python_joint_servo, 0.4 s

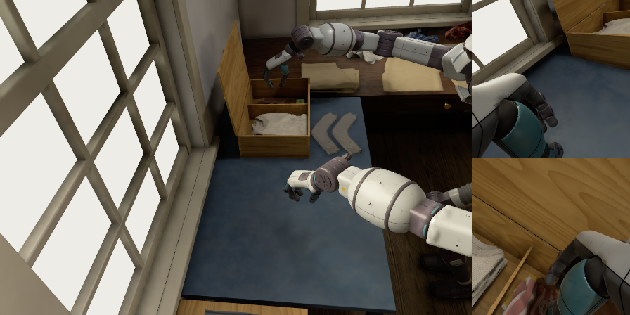R joints 104 57 -54 90 61 -73 27, 880 -414 164, 3 0 -100, 100 0 3, 27, tips 22 35 153, 30 81 155, 6 82 154. L joints 148 65 -117 110 92 -43 23, 738 262 134, -7 -16 -99, -91 42 0, 27, tips 21 -35 153, 30 -82 154, 6 -82 154. Torso joints 312. Base. Camera 738 1163 1156, 18 -72 -67, -98 -14 -11
right.servo_j([1.812, 0.996, -0.947, 1.562, 1.065, -1.276, 0.471])
right.gripper.move(0.027)
right.move_thumb(0.022, 0.035, 0.153)
right.move_index(0.030, 0.081, 0.155)
right.move_middle(0.006, 0.082, 0.154)
left.servo_j([2.576, 1.139, -2.042, 1.927, 1.614, -0.753, 0.401])
left.gripper.move(0.027)
left.move_thumb(0.021, -0.035, 0.153)
left.move_index(0.030, -0.082, 0.154)
left.move_middle(0.006, -0.082, 0.154)
torso.move(0.312)
base.move(0.000, 0.000, 0.000)

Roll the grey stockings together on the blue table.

right.servo_j([1.824, 0.940, -0.954, 1.555, 1.029, -1.299, 0.507])
right.move_thumb(0.021, 0.034, 0.154)
right.move_index(0.030, 0.082, 0.155)
right.move_middle(0.006, 0.082, 0.155)
left.servo_j([2.575, 1.139, -2.042, 1.926, 1.615, -0.752, 0.400])
left.move_thumb(0.021, -0.035, 0.154)
left.move_index(0.030, -0.082, 0.155)
base.move(-0.011, -0.029, 0.000)
